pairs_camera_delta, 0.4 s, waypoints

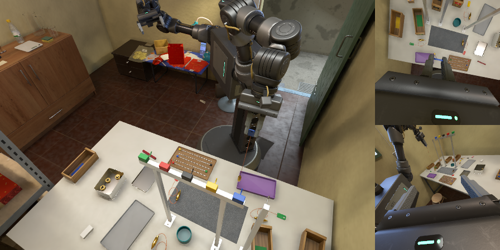R -185 -521 1165, 36 80 -48, -93 35 -10, 110. L 199 19 669, -9 86 50, -89 -29 34, 20. Base. Camera 945, -5 -69 -72

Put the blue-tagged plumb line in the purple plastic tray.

R: position x=+0 y=+0 z=+0 | L: position x=+20 y=-54 z=+60 rotation rx=+2.5 ry=+0.7 rz=-0.9 grip=-3 | base forward=+0 left=+0 turn_left=+0.0
